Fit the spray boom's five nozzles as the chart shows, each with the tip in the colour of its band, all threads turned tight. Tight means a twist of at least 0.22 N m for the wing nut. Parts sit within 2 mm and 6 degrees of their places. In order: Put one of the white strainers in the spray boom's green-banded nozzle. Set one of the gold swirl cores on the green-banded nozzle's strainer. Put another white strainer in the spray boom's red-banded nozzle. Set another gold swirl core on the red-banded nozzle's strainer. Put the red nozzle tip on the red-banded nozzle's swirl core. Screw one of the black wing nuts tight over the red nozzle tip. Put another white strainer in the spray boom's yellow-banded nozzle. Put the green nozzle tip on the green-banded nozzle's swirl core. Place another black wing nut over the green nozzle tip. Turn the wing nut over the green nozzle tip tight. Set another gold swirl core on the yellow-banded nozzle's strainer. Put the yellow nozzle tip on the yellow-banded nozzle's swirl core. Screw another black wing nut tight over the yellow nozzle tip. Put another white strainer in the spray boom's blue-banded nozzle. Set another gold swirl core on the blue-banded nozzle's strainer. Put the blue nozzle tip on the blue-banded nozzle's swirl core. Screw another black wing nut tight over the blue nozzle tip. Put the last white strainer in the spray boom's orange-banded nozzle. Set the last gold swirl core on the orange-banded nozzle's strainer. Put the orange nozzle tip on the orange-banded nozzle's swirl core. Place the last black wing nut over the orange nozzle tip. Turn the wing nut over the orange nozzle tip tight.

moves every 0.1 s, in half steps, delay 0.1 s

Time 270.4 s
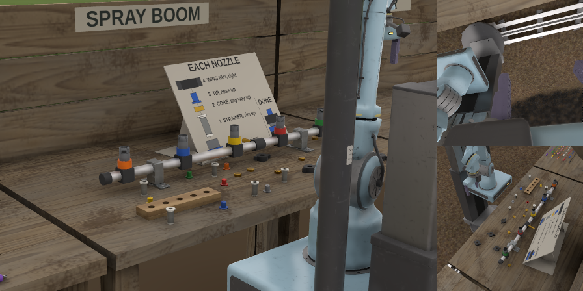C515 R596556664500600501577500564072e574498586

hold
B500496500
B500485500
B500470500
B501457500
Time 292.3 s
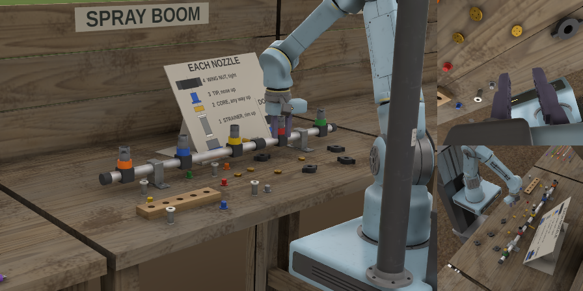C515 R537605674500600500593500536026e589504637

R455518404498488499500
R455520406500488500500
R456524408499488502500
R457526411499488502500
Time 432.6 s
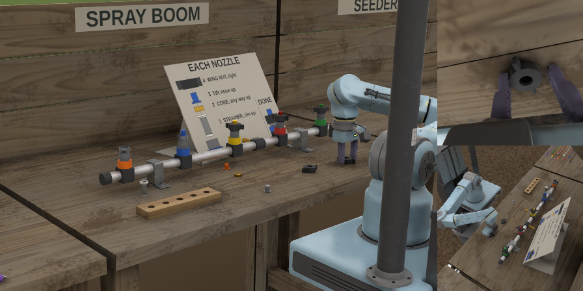C515 R589630704500600500577500564043e662596675

R500500500500500500485
hold
hold
hold
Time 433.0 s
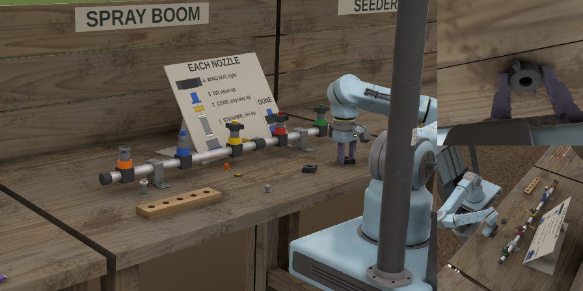C515 R589630704500600500577500564034e662596675

R500498500
R498484499
R491464497500500500490
R472446490e476444513
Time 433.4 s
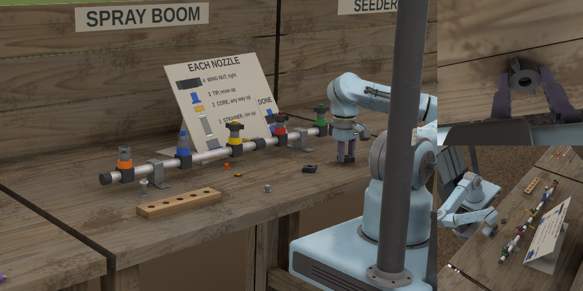C515 R588628704500600500577500564033e662595675

R448438484e460436522
R426440476e445434529
R414446472e431438533
R404456471
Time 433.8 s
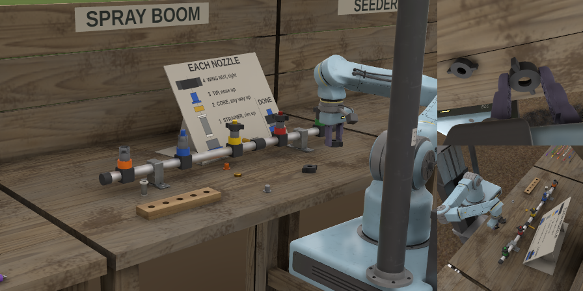C515 R578617700500600500577499564033e654581680

R401462469
R401466469e412452528
R403470468e409462525
R401474467e406464520
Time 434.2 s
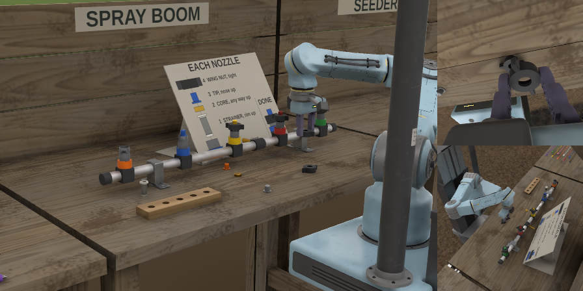C515 R554607693501600500576500564033e636569686

R399474469e404464515
R399476469e401468512
R399476467e398472507
R399478467e398474500
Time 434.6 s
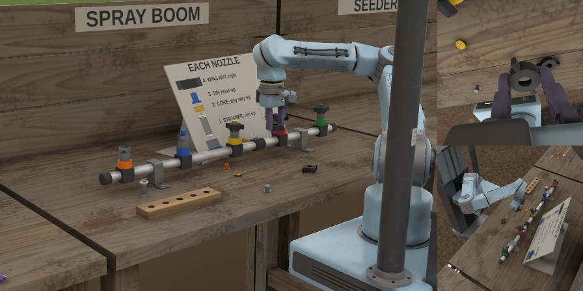C515 R532602686500600500576500565033e615561690

R399480469e398476494
R397482468e395480491
R399482467502500501500e397484485
R399482467e395488480
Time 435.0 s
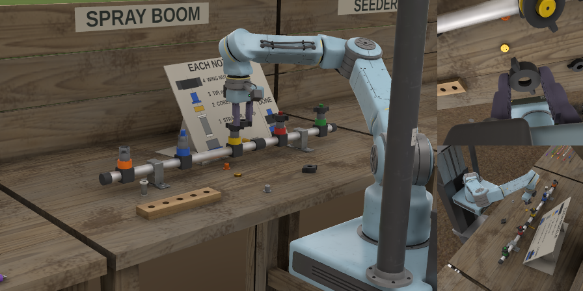C515 R513598680500600499576500565033e592556689

R399484469e399490475
R397486468e396494470
R401490467e402498466
R413494471e414504468
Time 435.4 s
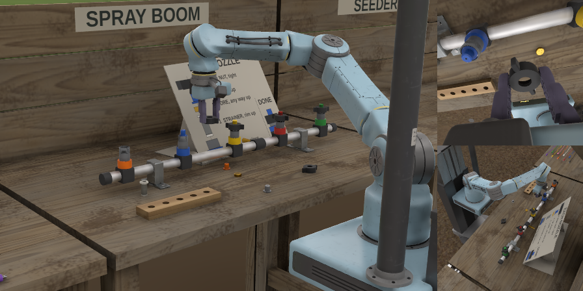C515 R488594672501600499576500565033e569554684

R428498477e428508470
R450506485
R473512493
R488508498
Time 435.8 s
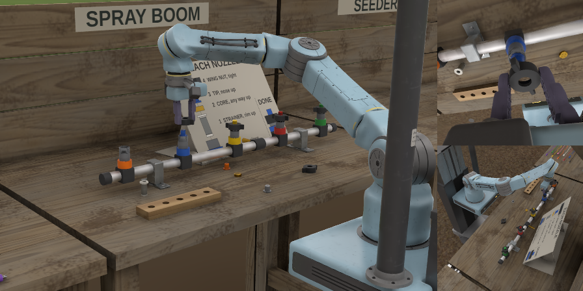C515 R474594668500600500576500565033e554555677

hold
hold
hold
R503508499
R503516499
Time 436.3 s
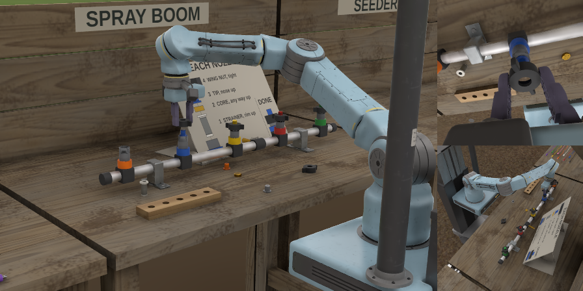C515 R473595668500600500576500565033e552556677

R500524500
R500528500
R501524498
R500518500
